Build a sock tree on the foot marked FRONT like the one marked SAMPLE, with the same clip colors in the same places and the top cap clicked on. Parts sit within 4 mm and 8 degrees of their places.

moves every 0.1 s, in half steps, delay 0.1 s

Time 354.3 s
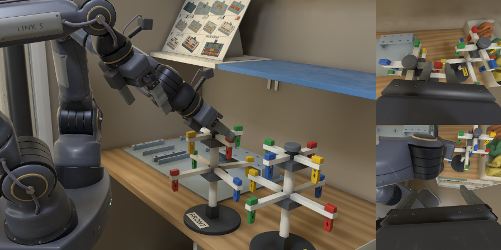C516 R483553464538583540572500431110e391515407 L530579500569563537544504410033e426508510

L494432503498500500540e490484531
L501416506500500498540e492486533
L503416504500500498540e498488530
L504428502500500500540e503492523
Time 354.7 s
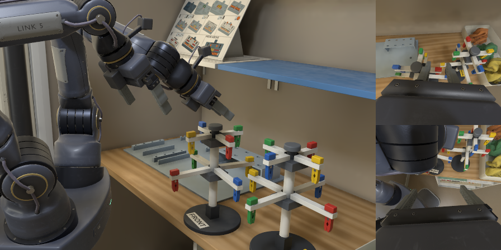C516 R483553464538583540572500431110e391515407 L529563501569562536544503410053e424504518

L500444500500500500540
L496460500500500500540
L496480500500500500529
L498492502
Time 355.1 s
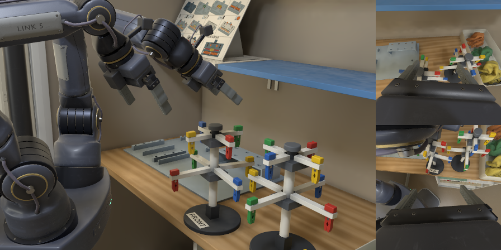C516 R483553464538583540572500431110e391515407 L530554500569563536543503410103e424503521

hold
hold
hold
hold
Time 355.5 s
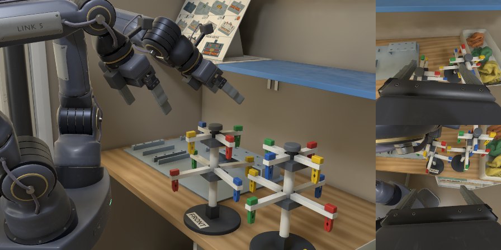C516 R483553464538583540572500431110e391515407 L530554500569563536544503410110e424503521

hold
hold
hold
hold
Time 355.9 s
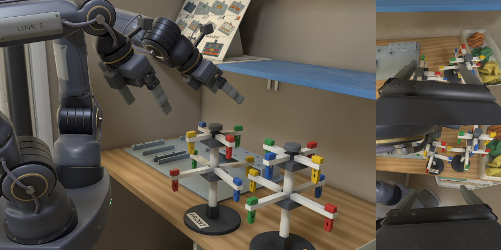C516 R483553464538583540572500431110e391515407 L530554500569563536544503410110e424503521

done
